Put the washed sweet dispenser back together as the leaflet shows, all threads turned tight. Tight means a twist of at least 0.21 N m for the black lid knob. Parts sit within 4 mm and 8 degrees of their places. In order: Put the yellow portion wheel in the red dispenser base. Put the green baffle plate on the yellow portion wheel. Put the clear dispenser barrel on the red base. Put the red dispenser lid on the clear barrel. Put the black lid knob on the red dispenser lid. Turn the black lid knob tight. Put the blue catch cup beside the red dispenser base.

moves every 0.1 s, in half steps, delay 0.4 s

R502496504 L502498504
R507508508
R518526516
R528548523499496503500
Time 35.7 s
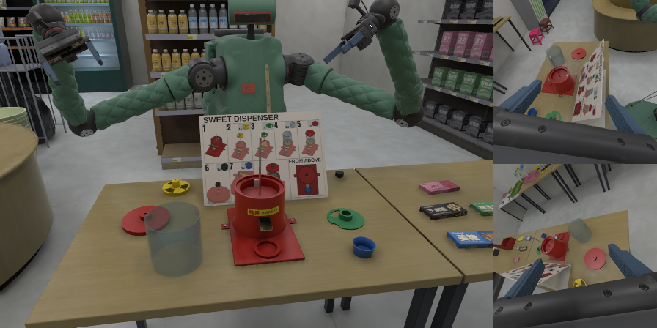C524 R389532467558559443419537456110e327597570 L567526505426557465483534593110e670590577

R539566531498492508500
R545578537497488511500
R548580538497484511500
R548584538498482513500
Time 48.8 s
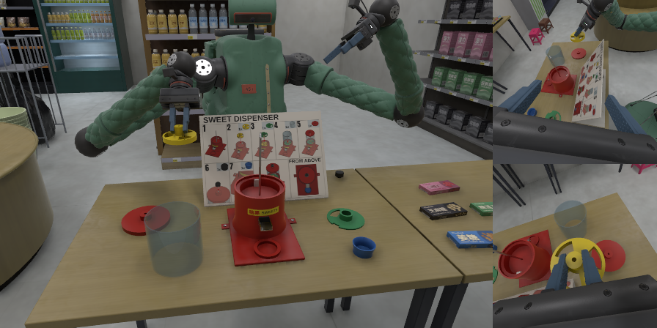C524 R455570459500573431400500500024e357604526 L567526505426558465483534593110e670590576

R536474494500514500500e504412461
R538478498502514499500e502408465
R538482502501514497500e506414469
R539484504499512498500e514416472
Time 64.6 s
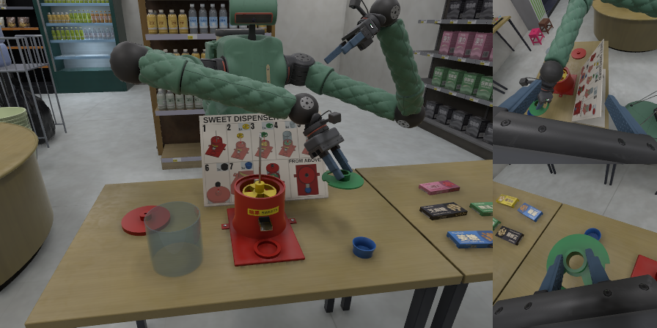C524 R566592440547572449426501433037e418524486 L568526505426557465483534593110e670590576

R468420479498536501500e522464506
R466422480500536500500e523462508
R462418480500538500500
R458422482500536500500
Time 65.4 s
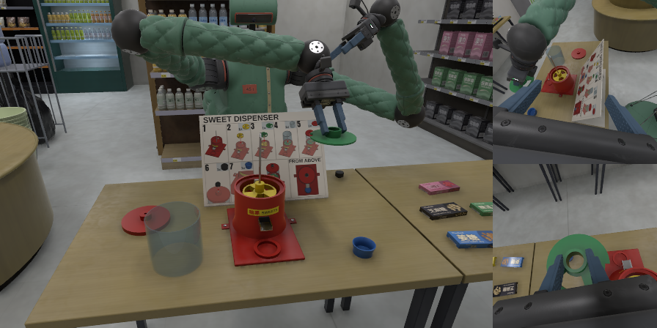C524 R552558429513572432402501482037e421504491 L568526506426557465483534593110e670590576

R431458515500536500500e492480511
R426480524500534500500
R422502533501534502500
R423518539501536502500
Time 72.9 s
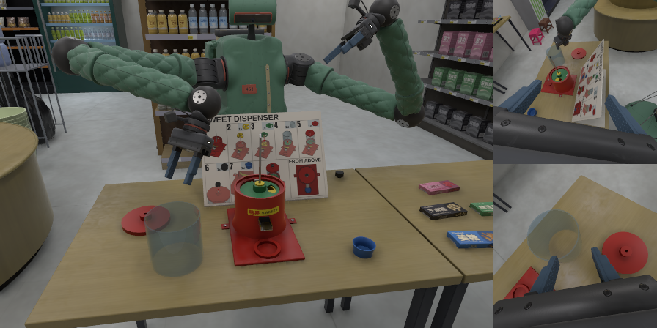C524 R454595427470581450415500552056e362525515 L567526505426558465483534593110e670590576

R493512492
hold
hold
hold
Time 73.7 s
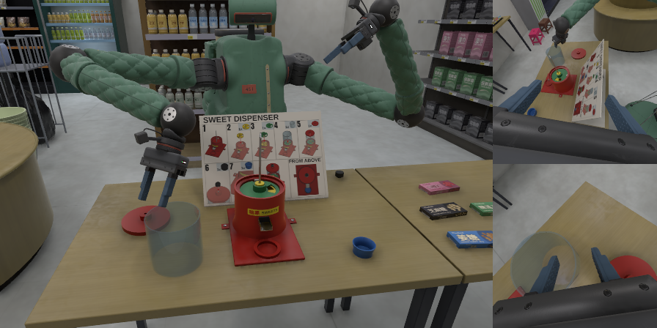C524 R442602415472582449412500547056e357530517 L567526505426557465483534593110e670590576

hold
hold
R497508495
R495520487500500500466
R496530488e519508481
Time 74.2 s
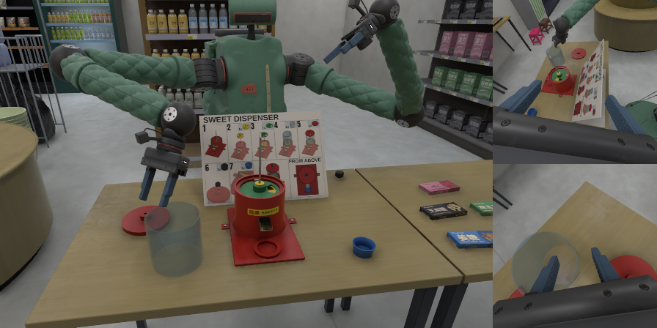C524 R443602415472582449412500547056e358530517 L567526505426558465483534593110e670590576

R496534493e519508481
R499528498e513506486
R501518502
R502508504
hold
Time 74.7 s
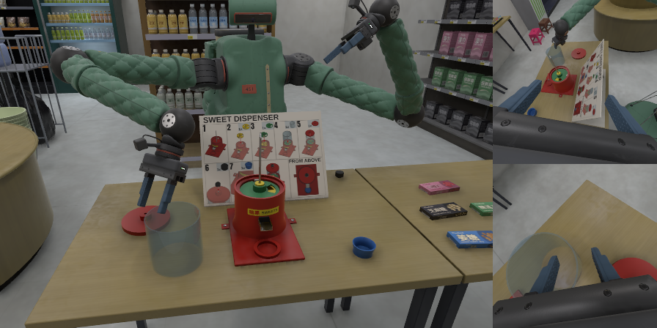C524 R442608413472582450412500548044e359532515 L567526505426558465483534593110e670590576

hold
R499496503500500500478
hold
hold
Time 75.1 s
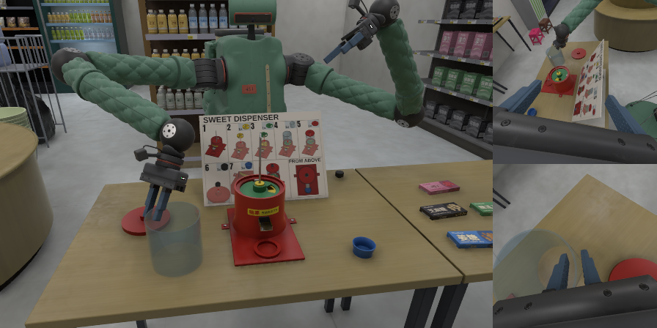C524 R442612413473582450412500547022e359533515 L567526505426558465483534593110e670590576

hold
hold
hold
hold
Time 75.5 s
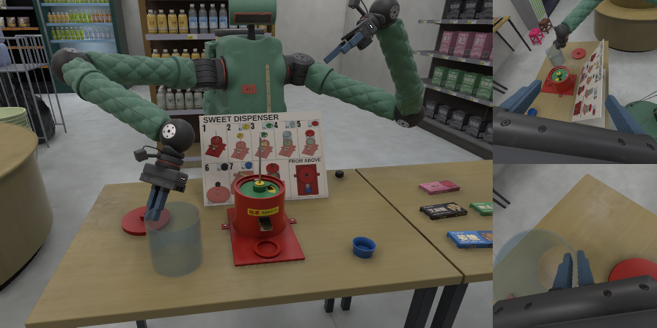C524 R441612413473582450412500547005e359533515 L567526505426558465483534593110e670590576

hold
R504472503
R505446504500498500500
R512422509499496498500e504476503
R521404514499492498500
R528394514500488500500
R533392514500484500500e505468504
R535394515499480498500e508468502
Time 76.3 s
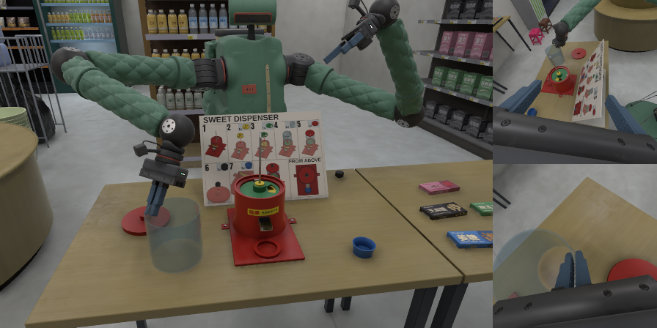C524 R442606413473582450412499547005e358530516 L567526505426558465483534593110e670590576

R536392517499478498500e508470502
R538394516498478501500e512468501
R541394517498478501500e515466499
R543398520500478500500
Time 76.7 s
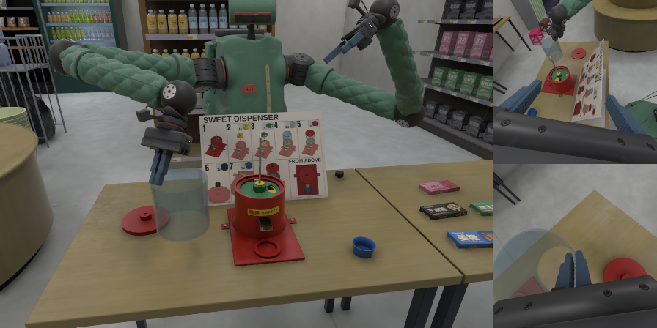C524 R448584416479582447407500537005e357523519 L567526505426557465483534593110e670590576

R545398521499478498500
R552404524499478498500
R558408528500478500500e528462489
R565416533500478500500e535458488
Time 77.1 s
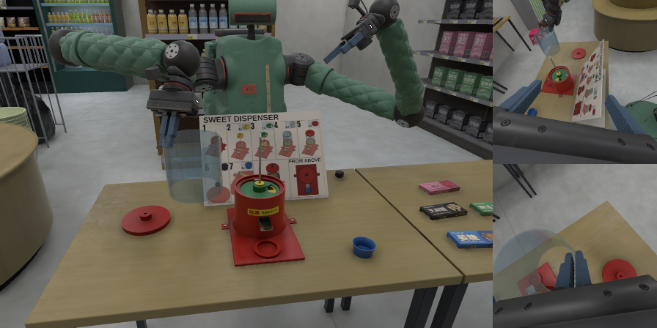C524 R456561419488582444402499520005e358516521 L567526505426558465483534593110e670590576

R573426538499480498500e535464485
R576454540499480498500e537474480
R577476542500482500500e536480478
R573502542500482500500e535490476
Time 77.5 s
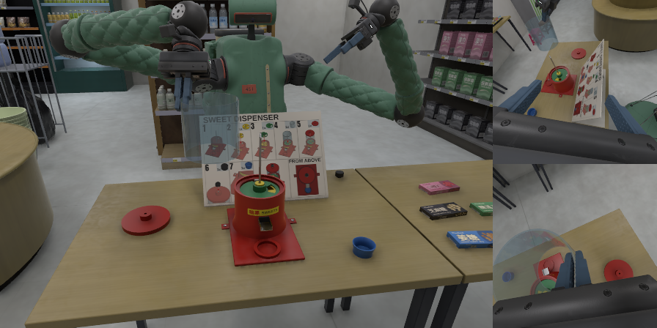C524 R466544423496582443400499505005e361511521 L567526505426558465483534593110e670590576

R567518539499482498500e531498477
R555538530499484498500e523508476
R537554518500486500500e517516477
R522576506502484499500e505534479
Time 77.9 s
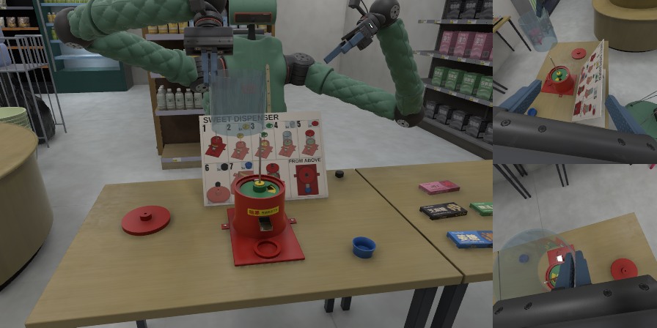C524 R482533432505582443400499490005e367504519 L567526505426557465483534593110e670590576

R512592498501482497500e497544481
R504596495499484498500e497546481
R502594499500488500500e498546480
R501582502500494500500e504538482
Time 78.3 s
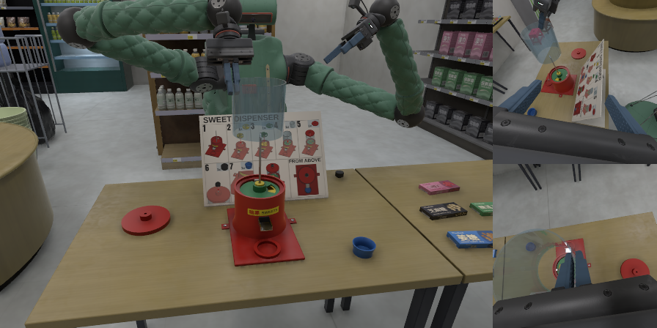C524 R494542437512582444402499478005e370505516 L567526505426557465483534593110e670590576

R502568504e509526484
R502546504
R502530504
R502514504
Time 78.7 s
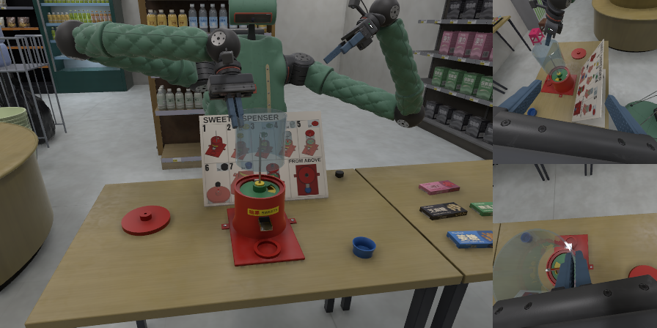C524 R496566436519582446406499467005e368516512 L567526505426558465483534593110e670590576

hold
hold
hold
hold
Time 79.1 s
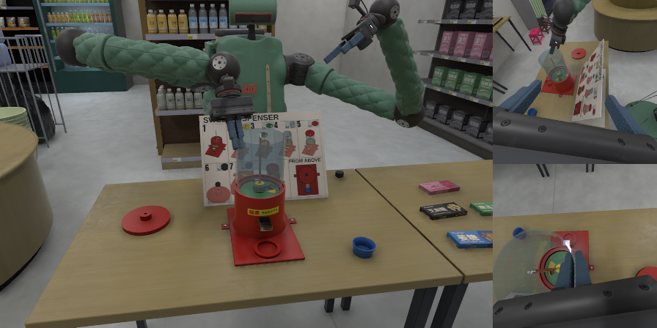C524 R496575436519582446406499466005e368518512 L567526505426557465483534593110e670590576

hold
R501500502
R501504502501500497500
R500506504
R500506504
R502506504
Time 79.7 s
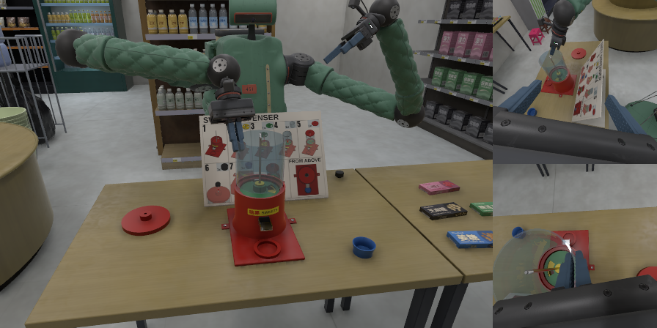C524 R496576436519582446406499466005e368519511 L567526505426558465483534593110e670590576

R502506504
R502506504
R499506503
R499504503
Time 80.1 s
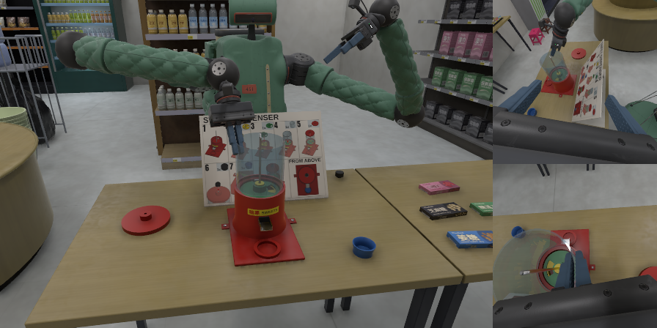C524 R496579436519582446406500467005e368520511 L567526505426558465483534593110e670590576

R502500504
R502498504
hold
hold
